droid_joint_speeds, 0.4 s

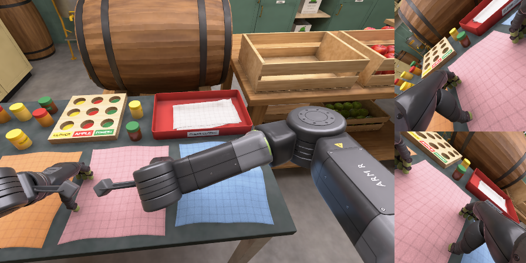R joints 83 6 -98 113 -140 94 -76, 381 81 19, -1 2 -100, 100 7 -1, 76, tips 14 1 124, 21 92 125, 4 92 125, -13 93 122, -28 94 107. L joints 40 82 -54 136 41 -61 63, 376 296 19, -1 -3 -100, -100 2 1, 76, tips 15 -1 125, 21 -92 125, 4 -93 125, -13 -93 122, -27 -94 107. Torso joints 249. Base. Head -3 42. Camera 114 -2 518, 69 -4 -73, -5 -100 1

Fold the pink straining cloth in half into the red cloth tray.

[-0.01, 0.00, -0.02, 0.00, -0.02, -0.01, 0.01, 0.21, 0.000, 0.000, 0.000, 0.000, 0.000, 0.000, 0.000, 0.000, 0.000, 0.000, 0.000, 0.000, 0.000, 0.000, 0.000, -0.01, -0.01, -0.01, -0.01, -0.03, 0.01, 0.01, 0.21, 0.000, 0.000, 0.000, 0.000, 0.000, 0.000, 0.002, 0.000, 0.002, 0.000, 0.000, 0.000, 0.000, 0.000, 0.000, 0.000, 0.000, 0.000, 0.000, 0.00, 0.00]
